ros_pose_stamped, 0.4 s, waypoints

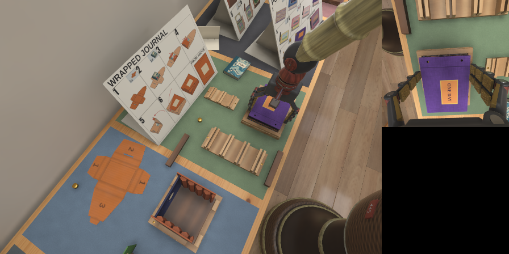R 585 -135 51, 0 1 -100, 99 12 0, 119. Base. Camera 551 351 747, 29 -34 -89, -79 -61 -3
pose: {position: {x: 0.5846, y: -0.1354, z: 0.0511}, orientation: {x: -0.664, y: -0.748, z: -0.003, w: 0.003}}
gripper: {position: 0.1189}
base: {forward: 0.0000, left: 0.0000, turn_left: 0.000}

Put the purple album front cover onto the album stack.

pose: {position: {x: 0.5854, y: -0.1359, z: 0.0464}, orientation: {x: -0.661, y: -0.751, z: 0.000, w: 0.000}}
gripper: {position: 0.1104}
base: {forward: 0.0000, left: -0.0001, turn_left: 0.000}
